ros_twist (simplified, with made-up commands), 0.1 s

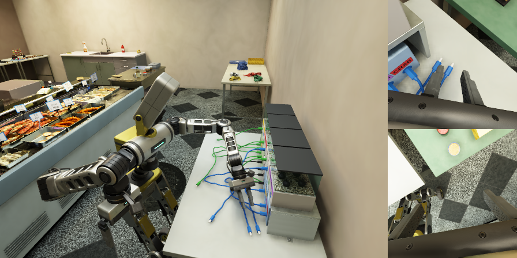R 351 -459 360, 0 0 -100, 0 -100 0, 110. L 586 25 133, 51 -44 -74, -65 -76 1, 32. Base. Camera 760 -750 911, -45 77 -45, 87 50 -2

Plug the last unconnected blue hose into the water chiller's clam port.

right_twist: {linear: {x: 0.000, y: 0.000, z: 0.000}, angular: {x: 0.00, y: 0.00, z: 0.00}}
right_gripper: {position: 0.110}
left_twist: {linear: {x: 0.003, y: -0.005, z: -0.194}, angular: {x: 0.01, y: 0.02, z: -0.02}}
left_gripper: {position: 0.032}
cmd_vel: {linear: {x: 0.000, y: 0.000}, angular: {z: 0.00}}
